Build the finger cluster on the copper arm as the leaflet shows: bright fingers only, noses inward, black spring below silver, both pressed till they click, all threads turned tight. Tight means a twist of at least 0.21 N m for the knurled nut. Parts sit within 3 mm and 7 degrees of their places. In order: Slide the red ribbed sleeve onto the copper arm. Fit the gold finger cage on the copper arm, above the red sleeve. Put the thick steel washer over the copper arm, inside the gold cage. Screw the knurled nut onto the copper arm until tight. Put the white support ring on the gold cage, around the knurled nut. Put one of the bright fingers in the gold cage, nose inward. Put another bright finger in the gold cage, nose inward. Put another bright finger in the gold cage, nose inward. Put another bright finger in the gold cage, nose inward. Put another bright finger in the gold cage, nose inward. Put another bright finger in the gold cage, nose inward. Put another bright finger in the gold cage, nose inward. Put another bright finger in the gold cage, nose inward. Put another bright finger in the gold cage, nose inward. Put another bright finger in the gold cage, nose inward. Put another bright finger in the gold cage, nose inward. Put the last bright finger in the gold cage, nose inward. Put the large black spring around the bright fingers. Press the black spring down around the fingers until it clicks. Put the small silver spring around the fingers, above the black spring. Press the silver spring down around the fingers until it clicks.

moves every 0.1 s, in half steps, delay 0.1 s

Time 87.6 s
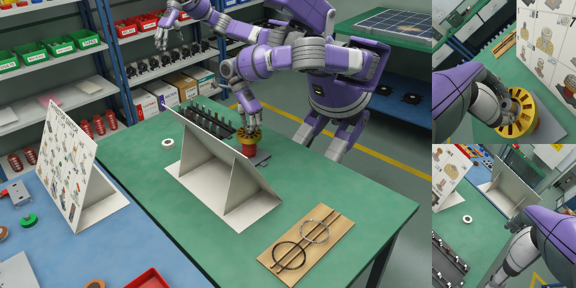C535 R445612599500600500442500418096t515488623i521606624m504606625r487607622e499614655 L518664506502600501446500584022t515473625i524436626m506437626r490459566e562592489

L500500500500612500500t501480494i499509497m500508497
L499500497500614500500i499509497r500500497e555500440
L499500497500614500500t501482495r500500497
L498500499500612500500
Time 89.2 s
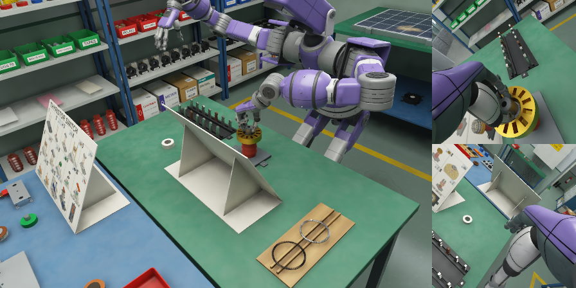C535 R445612599500600500442500418096t515488623i521606624m504606625r487607622e499614655 L518664506498600498565500424019t516470625i524436625m506438625r490457556e598616457

L500500500499614497500
L499500502499618497500
L501500503501616498500e405500552
L502500501498618499500
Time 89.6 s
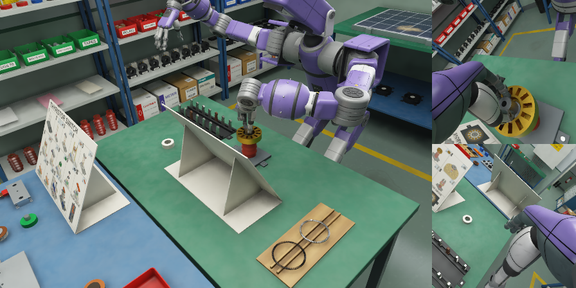C535 R445612599500600500442500418096t515488623i521606624m504606625r487607622e499614655 L518664506497600500486500401018t516470625i524435625m506437625r490457556e579621465

L502500501497616498500e413482566
L501500503497618498500e422452570
L502500501497616498500e440430567
L502500501497616498500e454436563
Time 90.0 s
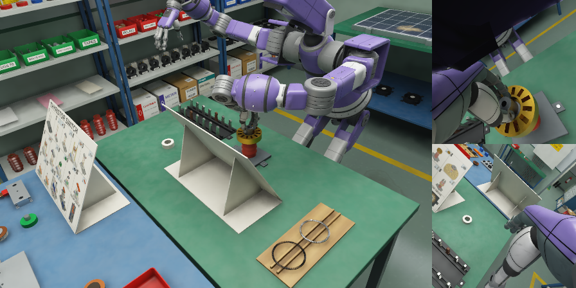C535 R445612599500600500442500418096t515488623i521606624m504606625r487607622e499614655 L518664506498600502421500438018t516470625i524435625m506437625r490457556e566617475

L502498501497592498500
L501498498497544498500
Lt499483494i498510497
L501500498497502501500
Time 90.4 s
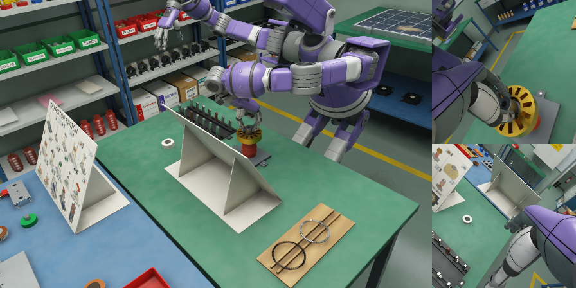C535 R445612599500600500442500418096t515488623i521606624m504606625r487607622e499613655 L518664507500600503400500496019t516470625i524435625m506437625r490457556e560609484

hold
L501498498500500500500
L500498500500498500500t500491498i499505499m500504499
L500500500500496500500t501500500i500499500m500501500e501490503
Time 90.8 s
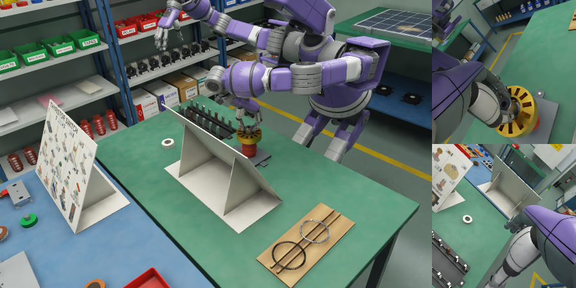C535 R445612599500600500442500418096t515488623i521606624m504606625r487607622e499613655 L518664507499600502400500497019t515470624i524436625m506437625r490457556e560609484

L500500500500492500500t500501500m500499500e500496500
L500500500500490500500t500501500i500498500m500498500e502502497
L501500498500466500500t500501500i500498500m500498500e509500489
L501500498500424500500t500502500i500497500m500497500
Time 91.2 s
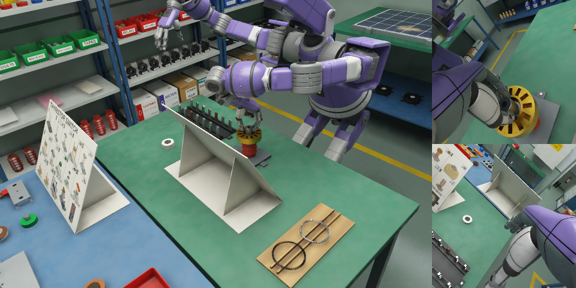C535 R445612599500600500442500418096t515488623i521606624m504606625r487607622e499614655 L518664507499600502400499492023t515472625i524434625m506436626r490457556e560608484

L501500498500394500500t500506500i500495500m500494500r500501504e539508451
Re498502499 L501500498500386500500i500497500r500502506
L500500500502386501500t500503500r500503507e571496438
L500500500502382501500r500501505
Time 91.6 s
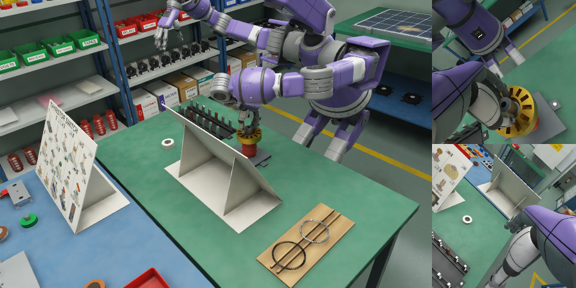C535 R445613599500600500442500418096t515488623i521606624m504606625r487607622e499614655 L518665506498600500437499422033t515478625i524429625m506430626r490459560e572609471

L501498498502382501500r500500504e592482441
L501500498502384501500e594468454
L500498500502386501500r500500502
L500498500502388501500e578444484
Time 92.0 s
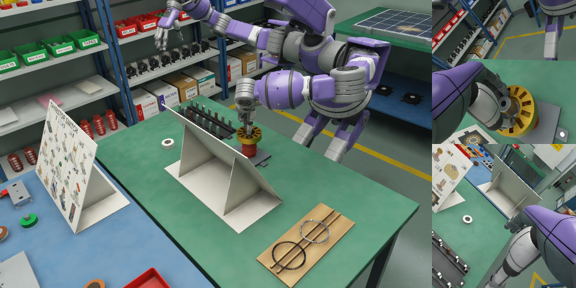C535 R445613599500600500442500418096t515488623i521606624m504606625r487607622e499614655 L518665506499600498520498402033t515478625i524429625m506429626r490460565e591602461

L502498501502392504500e558414509
L501498503501404503500
L500498504501414503500e494360583
L502498501501432503500e484382588
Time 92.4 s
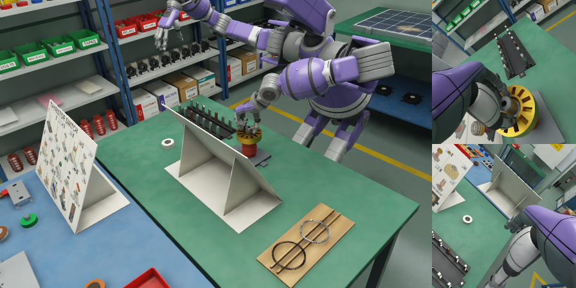C535 R445612599500600500442500418096t515488623i521606624m504606625r487607622e499614655 L518665506500600498578499438033t515478625i524429625m506429626r490460566e598587465

L503498499500454500500e495448544
L503500499500466500500e498488511
L501500498500468500500e500498500
L499500502500470500500e501510491
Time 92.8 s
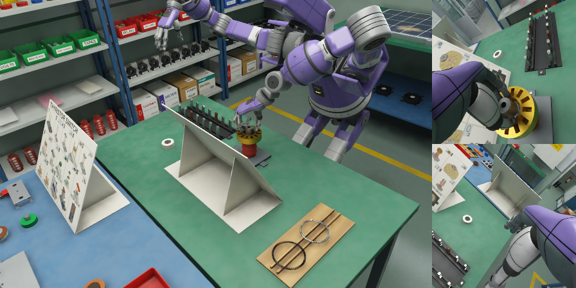C535 R445612599500600500442500418096t515488623i521606624m504606625r487607622e499614655 L518664506500600498597499476033t515478625i524429625m506429626r490460566e596572476

L499500502500468500500e502522482
L498498499499468502500e501526479
L498500499499460502500e493532477
L500502500500432500500e473552474
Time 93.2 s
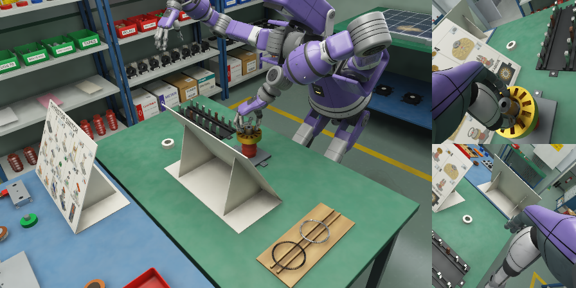C535 R445613599500600500442500418096t515488623i521606624m504606625r487607622e498614655 L518664506500600498600499497033t515478625i524429625m506429626r490460566e597576473

L500500500500406500500e450568479
L500500500500392500500e425556504
L499500502500388500500
L500502504500386500500
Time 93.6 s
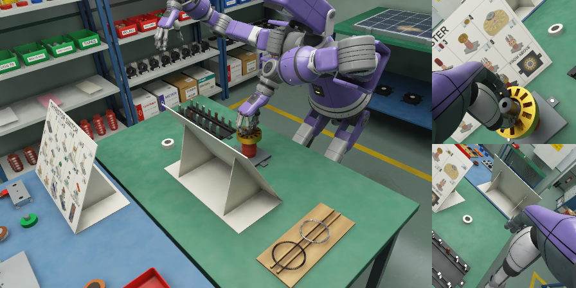C535 R445612599500600500442500418096t515488623i521606624m504606625r487607622e498614655 L518664506501600499574499567033t515478625i524429625m506429626r490460566e581588472

L501502503498386499500
L502502501499384497500
L501502503501384498500
L501502503501384498500e449510553
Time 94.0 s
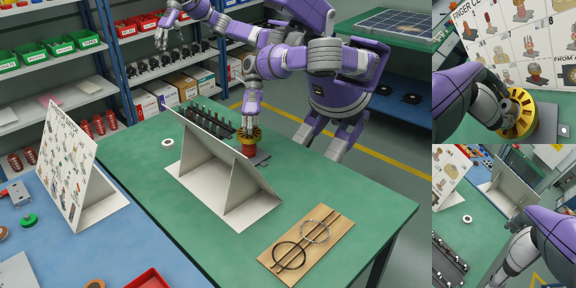C535 R445612599500600500442500418096t515488623i521606624m504606625r487607622e499614655 L518664506501600500508499600033t515478625i524429625m506429626r490460566e569591481

L501500503499392497500e460500550
L501498503498436499500
L499500502500476500500
hold
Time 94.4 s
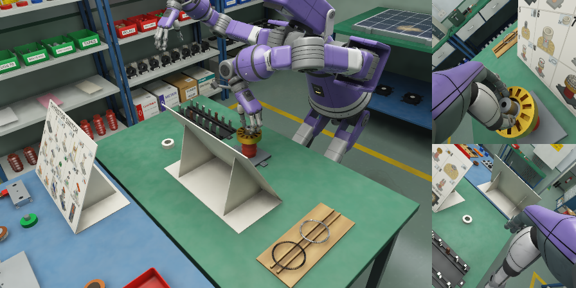C535 R445612599500600500442500418096t515488623i521606624m504606625r487607622e499614655 L518664507501600501440500580033t515478625i524429625m506429626r490460566e561593490

hold
L500500500500504500500t500496500i500503500m500504500
L500500500500508500500t500494500i500505500m500506500
Lt500494499i500505500m500506499
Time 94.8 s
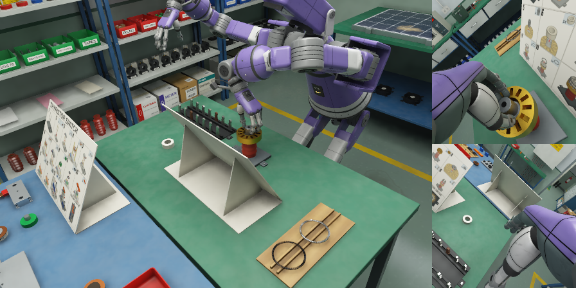C535 R445612599500600500442500418096t515488623i521606624m504606625r487607622e499614655 L518664507501600501439500579032t515477625i524430625m506430626r490460566e561593490

L500500500500504500500t500494499i500505500m500506499
L500500500500506500500t500495500i500505500m500506500
L500500500500514500500t500498500i500501500m500501500
L500500500500554500500t501492498i499504499m500503498r500500499
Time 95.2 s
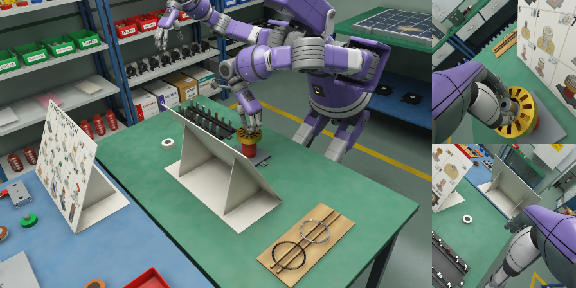C535 R445612599500600500442500418096t515488623i521606624m504606625r487607622e499614655 L518664506502600501443500582022t515472624i524435626m506436626r490460566e561592489

L500502500500594500500t501485495i498506497m500506496r500500497e532472478
L501502498500612500500t501484494i498508497m500508496
L501500498500614500500t500483495i499509498m500509497r500500497e555500440
L499500497500614500500r500500497
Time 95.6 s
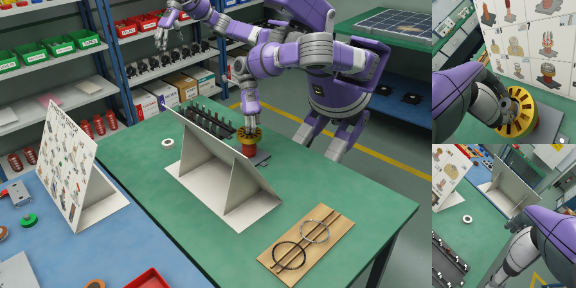C535 R445612599500600500442500418096t515488623i521606624m504606625r487607622e499614655 L518664506502600500510500599019t516470624i523435625m506436625r490460563e571589481

L499500497502616501500
L500500500500616500500i499507498r500499497
L500500500500612500500e591520439
L501500498502606501500r500499497
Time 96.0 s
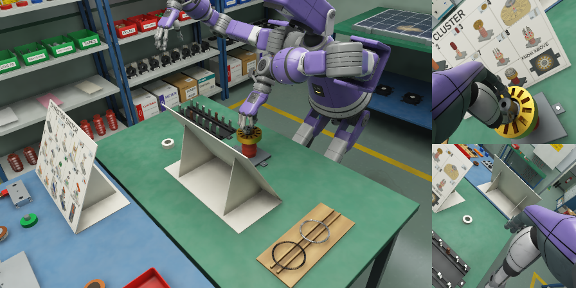C535 R445612599500600500442500418096t515488623i521606624m504606625r487607622e499614655 L518664506502600498583500555019t515470624i524436626m506437625r490459560e589592466

L501500498503602499500e575522461
L498500499503592499500
L498500499502578501500i498508497r500499498
L498500499502572501500
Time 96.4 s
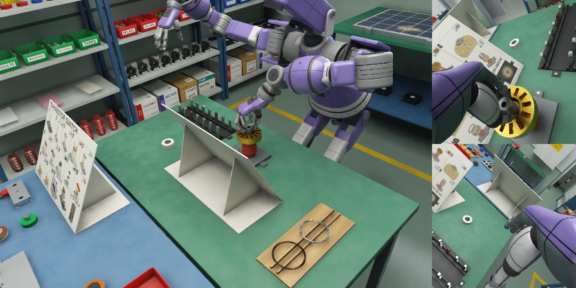C535 R445612599500600500442500418096t515488623i521606624m504606625r487607622e499614655 L518664506501600497600499492019t515470624i524436625m506436625r490458557e600596460

L498500499500574500500e507542485
L498500499500576500500e492576483
Re502500501 L498500499500576500500e481598486
L498500499500586500500e464596497
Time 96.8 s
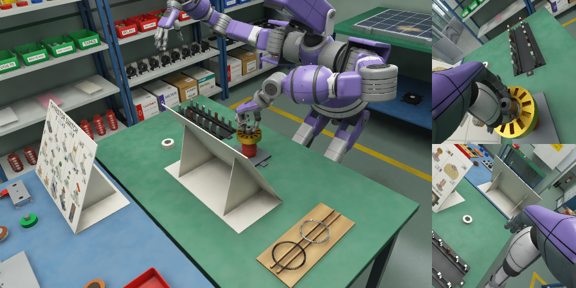C535 R445612599500600500442500418096t515488623i521606624m504606625r487607622e499614655 L518664506499600498576499435019t516470624i524436625m506437625r490457556e600611456

L498500499501600498500
L498500499501612498500
L500502500498618499500
L499502502498616499500e401498554
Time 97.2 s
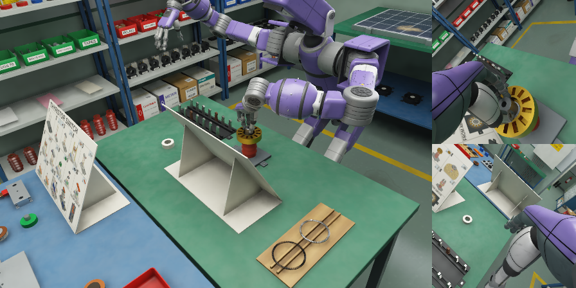C535 R445612599500600500442500418096t515488623i521606624m504606625r487607622e498614654 L518665506498600499519500402019t516470624i524436625m506437625r490457556e589621459

L499500502498616499500e407484560
L499500502498616499500e416480564
L499500502497618498500e422456570
L499500502497618498500t498484495r500499500e436432571
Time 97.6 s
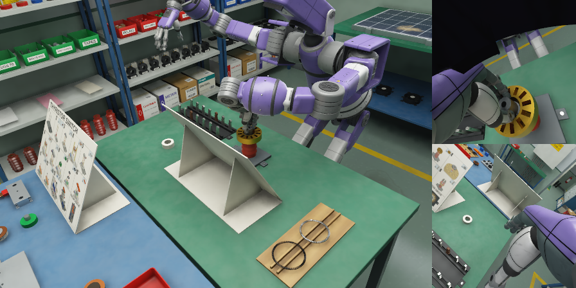C535 R445613599500600500442500418096t515488623i521606624m504606625r487607622e499614655 L518665506497600502429500430019t516470624i524436625m506437625r490457556e566617475

L502500501497616498500e453438562
L502500501497590498500e471462543
L500500500497544498500
hold
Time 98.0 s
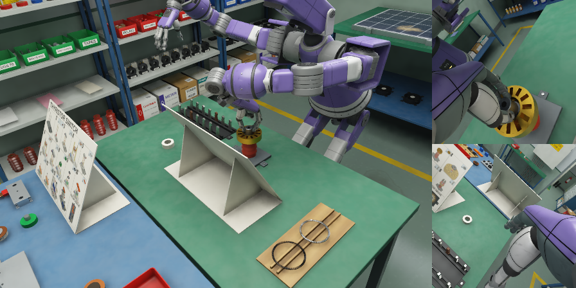C535 R445612599500600500442500418096t515488623i521606624m504606625r487607622e499613655 L518665507499600503400500492019t516470624i524436625m506437625r490457556e560608483

hold
Lt498487496i499507499m500507498
Lt499493498i500504499m500504499
L502500501500496500500t501500500i500500499m500501500
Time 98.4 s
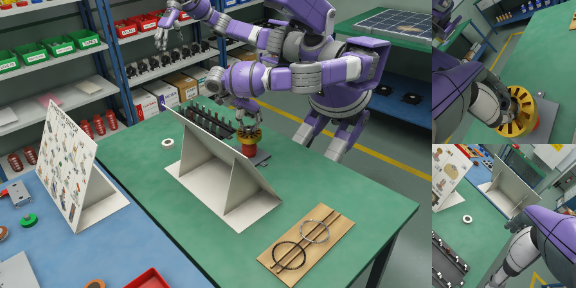C535 R445612599500600500442500418096t515488623i521606624m504606625r487607622e499613655 L518665506500600502400500497019t515470624i524436625m506437625r490457556e560608484

L500500500500492500500t500501500i500499500m500499500
L500500500500490500500t500501500i499498500m500498500
L500500500499466502500t500501499i499498500m500498499
Re501500498 L500500500499424502500t500502500i500497500m500497500e522504471
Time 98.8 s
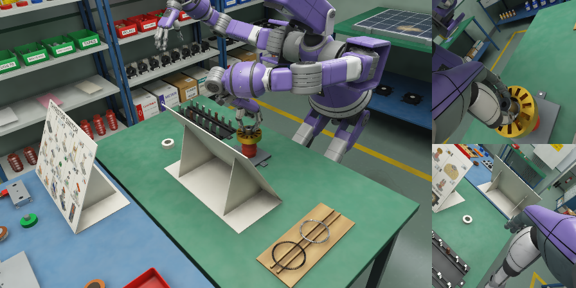C535 R445612599500600500442500418096t515488623i521606624m504606625r487607622e499613655 L518665507500600502400500492023t516472624i524434625m506435626r490457556e560608484

L499500497500396500500t500505500i500495500m500495500r500502504
L499500497500388500500i500496500m500495500r500503506e554502442
Re497502498 L501500498502388501500i500498500r500503507e569492437
L500498500502384501500t500501500r500501506
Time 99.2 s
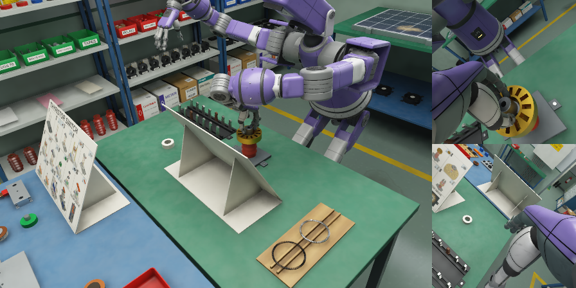C535 R445612599500600500442500418096t515488623i521606624m504606625r487607622e499613655 L518665506498600500428499430031t515476624i524429625m506430625r490459559e568609475

L501500498502384501500e589484442
L501498498502384501500r500500503
L503498499502384501500e592458465
L502498501501384503500
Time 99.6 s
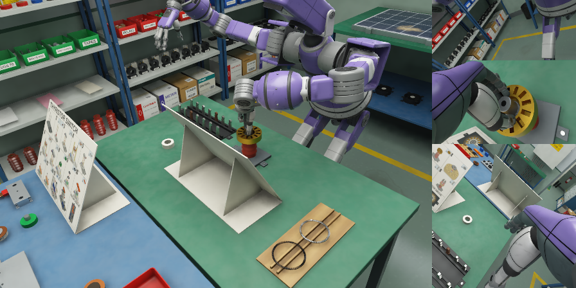C535 R445612599500600500442500418096t515488623i521606624m504606625r487607622e499614655 L518665506499600498507498400033t515477624i524429625m506429625r490460565e586606463

L499498502501392503500e560416506
L501498503502404504500
L501498503501412503500e500362577
L502498501501432503500e483376590
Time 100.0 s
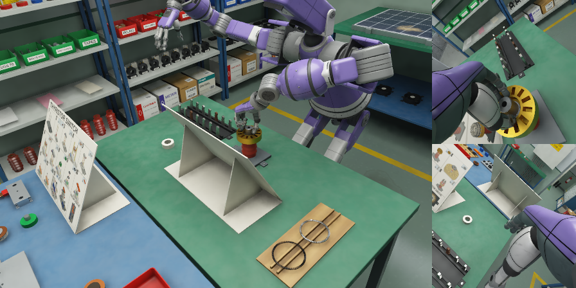C535 R445612599500600500442500418096t515488623i521606624m504606625r487607622e499614655 L518665506500600498577499436033t515477624i524429625m506429625r490460566e598588464

L503498499500456500500e492438551
L503500499500468500500e498484515
L499500497500470500500e499492506
L500500500500470500500e498502499
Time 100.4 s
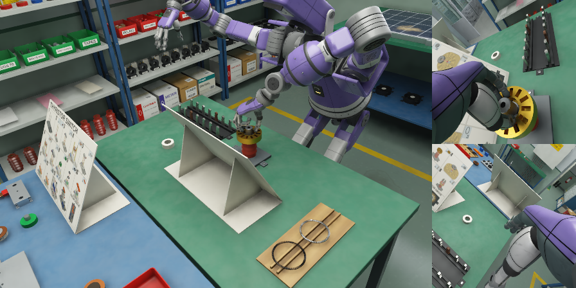C535 R445612599500600500442500418096t515488623i521606624m504606625r487607622e499614655 L518665506500600498596499470033t515477624i524429625m506429625r490460566e596572476

L499500502500470500500e502516485
L500498500500470500500e502526478
L500500500500458500500e498536473
L500502500500428500500e478556470
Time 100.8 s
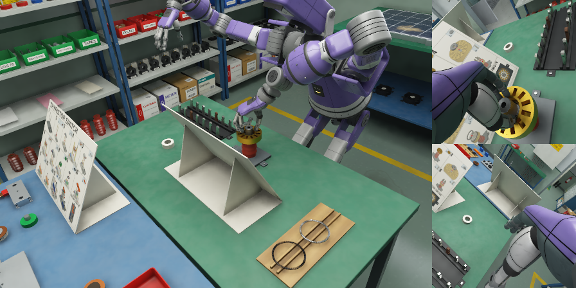C535 R445612599500600500442500418096t515488623i521606624m504606625r487607622e499614655 L518665506501600498600499497033t515477624i524429625m506429625r490460566e596577472

L498500499499404502500e452572475
L498498499499392502500e427564497
L499500502500388500500
L501502503500386500500
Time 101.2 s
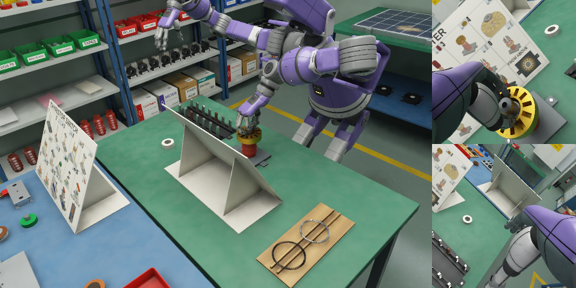C535 R445612599500600500442500418096t515488623i521606624m504606625r487607622e499614655 L518664506501600499583500555033t515477624i524429625m506429625r490460566e587588469

L501502503498386499500e415506563
L501502503499384497500e424508564
L501502503499386497500e436506562
L501502503501386498500e450510551
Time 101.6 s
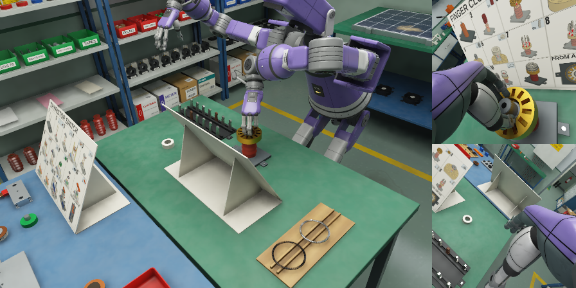C535 R445612599500600500442500418096t515488623i521606624m504606625r487607622e499614655 L518665506501600501501499600033t515477624i524429625m506429625r490460566e567590484

L501500503500396500500
L499500502498438499500
hold
hold
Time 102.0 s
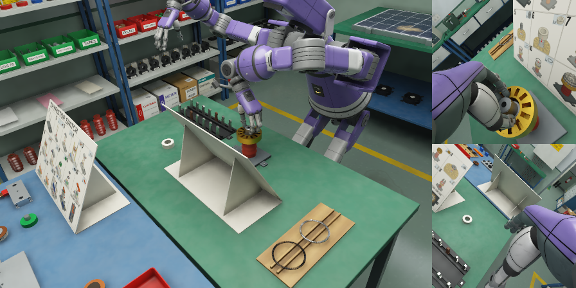C535 R445613599500600500442500418096t515488623i521606624m504606625r487607622e499614655 L518665507501600501445500583033t515477624i524429625m506429625r490460566e561593489

hold
L500500500500504500500t500497500i500503500m501503500
L500500500502506501500t500495500i500504500m501505500
Li500504500
